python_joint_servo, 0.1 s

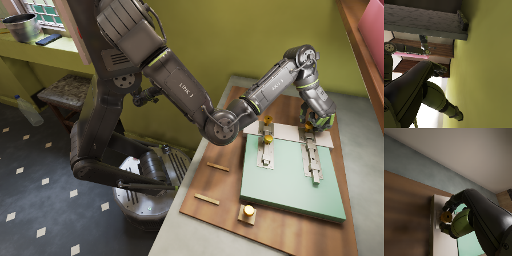R joints 30 33 -13 92 2 -103 65, 518 -421 874, -2 1 -100, 44 -90 -2, 27, tips 15 24 124, 24 66 126, 6 67 126, -10 40 65, -21 39 58. L joints -5 34 -79 71 -133 -101 25, 228 189 797, 62 28 73, -45 89 3, 96, tips 15 12 123, 21 -106 124, 4 -106 125, -13 -107 122, -28 -104 102. Torso joints 432. Base. Camera -2 -711 1344, 24 65 -72, 92 -38 -3
right.servo_j([0.522, 0.569, -0.222, 1.610, 0.041, -1.791, 1.138])
right.gripper.move(0.027)
right.move_thumb(0.015, 0.024, 0.124)
right.move_index(0.024, 0.066, 0.126)
right.move_middle(0.006, 0.067, 0.126)
right.move_ring(-0.010, 0.040, 0.065)
right.move_little(-0.021, 0.039, 0.058)
left.servo_j([-0.082, 0.587, -1.387, 1.235, -2.318, -1.758, 0.429])
left.gripper.move(0.096)
left.move_thumb(0.015, 0.012, 0.123)
left.move_index(0.021, -0.106, 0.124)
left.move_middle(0.004, -0.106, 0.125)
left.move_ring(-0.013, -0.107, 0.122)
left.move_little(-0.028, -0.104, 0.102)
torso.move(0.432)
base.move(0.000, 0.000, 0.000)

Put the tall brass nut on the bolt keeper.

right.servo_j([0.415, 0.709, -0.185, 1.703, 0.305, -1.546, 0.833])
right.gripper.move(0.035)
right.move_thumb(0.015, 0.021, 0.124)
right.move_index(0.024, 0.072, 0.125)
right.move_middle(0.006, 0.071, 0.125)
right.move_ring(-0.010, 0.040, 0.066)
right.move_little(-0.021, 0.039, 0.059)
left.servo_j([-0.082, 0.588, -1.387, 1.237, -2.318, -1.757, 0.429])
